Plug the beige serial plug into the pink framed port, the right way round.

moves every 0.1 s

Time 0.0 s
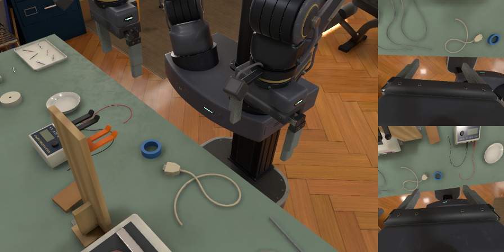C544 R464598401500600500436500577110e474541479 L531610357500600500437500577110e579536417

R500499502 L500499502500500500490
L492508507500505500500
L479522515500512500481
L468533522500518500500
L466536523500519500489
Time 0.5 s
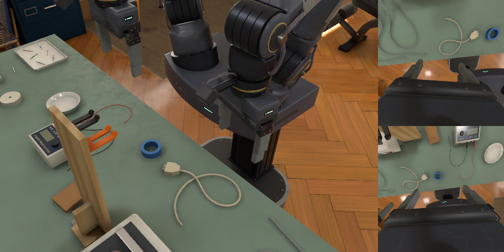C544 R464598401500600500436500577110e474541479 L521620363500600500452500588084e577536414

L466536524500519500500
L467534523499519500490
L466535524499519501500
L467534523500519501491
L467535523500519500500
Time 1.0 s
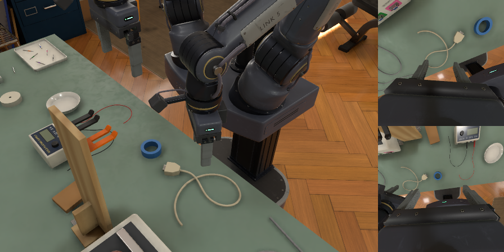C544 R464598401500600500436500577110e474541479 L504638374500600500484500599063e566538404

L467535523500519500490
L467535522500518501500
L467535523500519501497
L472529520500516501500
L481520514500511500500
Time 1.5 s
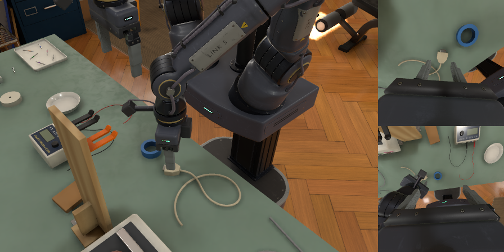C544 R464598401500600500436500577110e474541479 L488656385500600500515500599050e547544393

L490509507500505500500
hold
hold
hold
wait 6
L501499502
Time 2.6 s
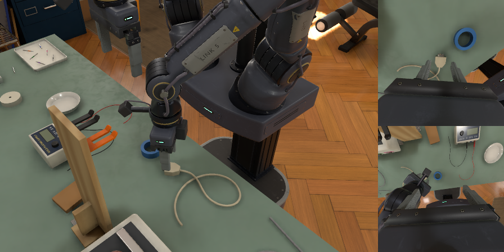C544 R464598401500600500436500577110e474541479 L487657386500600500517500599050e544545392

hold
hold
L500500501
L502508500500501501500
L503516499500502501500
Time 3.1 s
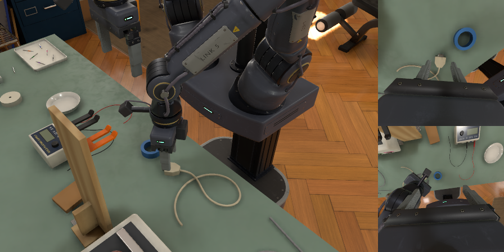C544 R464598401500600500436500577110e474541479 L487658386500600500518500598050e544545392

L504518500
L502515500499501500500
L501512501
L501510501
L501506501
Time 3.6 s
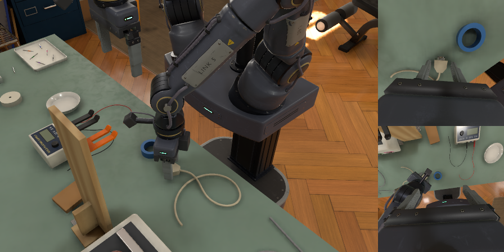C544 R464598401500600500436500577110e474541479 L488666385500600500519501598050e540548389

hold
hold
L500499501500500500460
L500499501500500500460
L500499501500500500460
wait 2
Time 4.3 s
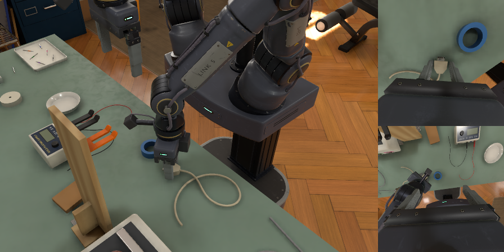C544 R464598401500600500436500577110e474541479 L488667385500600500519500598035e539548389

L500499501500500500466
hold
hold
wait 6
L501491495500496500500
L501483488500492500500
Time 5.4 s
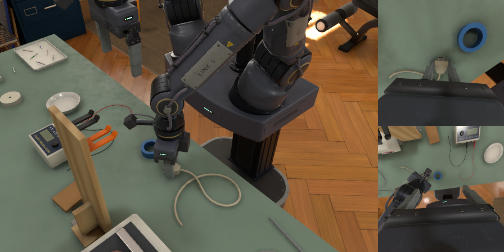C544 R464598401500600500436500577110e474541479 L488666385500600500518500598031e540548389

L501482479500488500500
L501485474500485500500
L502488470500483500500
L502489467499481500500
L502489466499480500500
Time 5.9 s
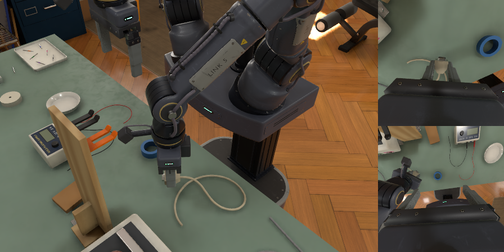C544 R464598401500600500436500577110e474541479 L489658370500600500490500600031e544547389

L501489467500481500500
L502490467500481500500
L502492467500480500500
L502496467499480500500
L501502467499481500500
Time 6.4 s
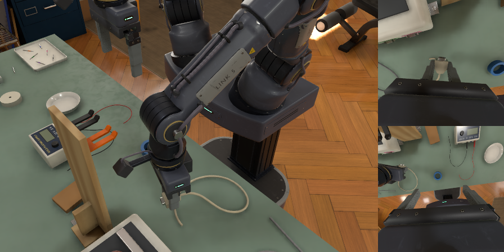C544 R464598401500600500436500577110e474541479 L489654353500600500456500590031e544549386

L502508466500481500500
L502513469500482500500
L501511477499486501500
L501506486499491500500
L500501495
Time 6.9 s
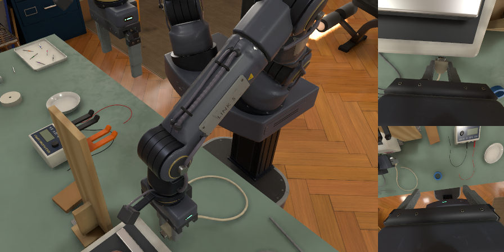C544 R464598401500600500436500577110e474541479 L490659339500600500433500574031e540555380

L500500499
hold
hold
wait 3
L496499498500499501500
L492499496
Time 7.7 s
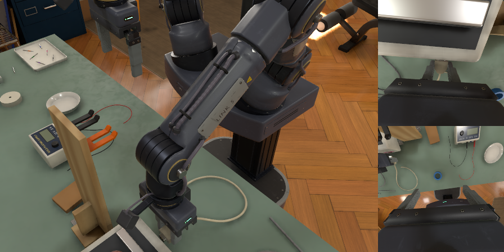C544 R464598401500600500436500577110e474541479 L489659338500600500432500574031e539556380

L492499496
L494499496
L496499497
L495499497
L495499497
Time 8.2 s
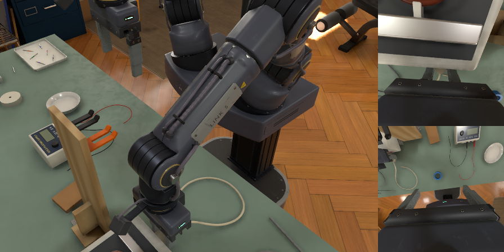C544 R464598401500600500436500577110e474541479 L487660335500600501432500573031e537558378

L494499495
L492499494
L492499493
L492499494
hold
L496499497
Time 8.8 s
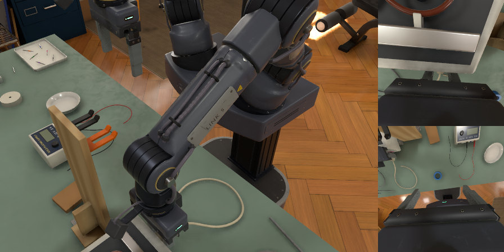C544 R464598402500600500436500577110e474542479 L486660335501600502432499573031e535560377

L498499499
L500499501
L501499503
L501499503
R501499502
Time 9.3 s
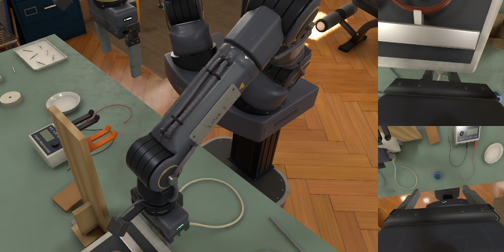C544 R464598401500600500436500577110e474541479 L486660335499600500432500573031e536558378

hold
hold
L500499502
L500499501501500499524
hold
L500499501500500500500
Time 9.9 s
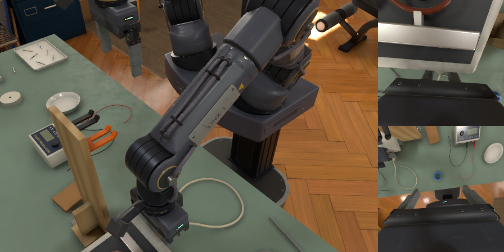C544 R464598401500600500436500577110e474541479 L486660335500600500432500573031e536559378

hold
hold
hold
L500497501
L500488502
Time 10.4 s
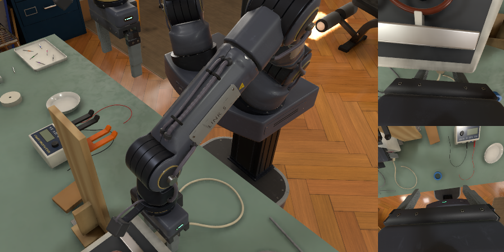C544 R464598401500600500436500577110e474541479 L486659335499600500432500573055e536558378

L501478503
L505471506
L509470509
L515469515
L520469519
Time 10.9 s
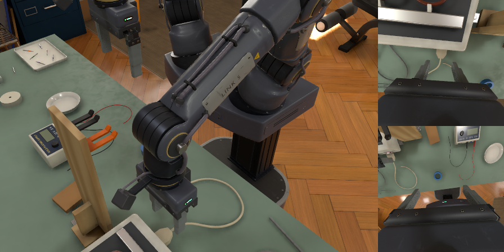C544 R464598401500600500436500577110e474541479 L489646338499600500432500573055e543551384

L522469521
L521470521
L513481514
L505493506
hold
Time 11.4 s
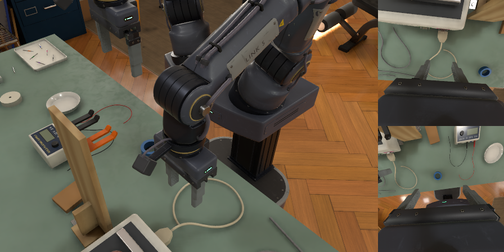C544 R464598401500600500436500577110e474541479 L497635345499600500432500573055e552544392

hold
hold
hold
hold
hold
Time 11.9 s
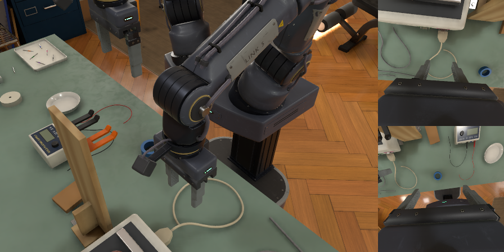C544 R464598401500600500436500577110e474541479 L497635345499600500432500573055e552544392

hold
hold
hold
hold
hold
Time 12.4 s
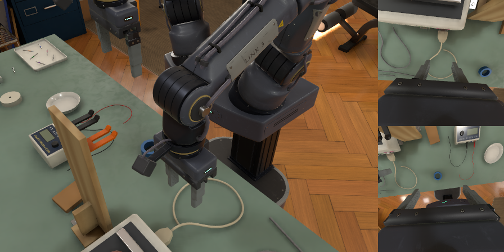C544 R464598401500600500436500577110e474541479 L497636345499600500432500573055e552544392

done
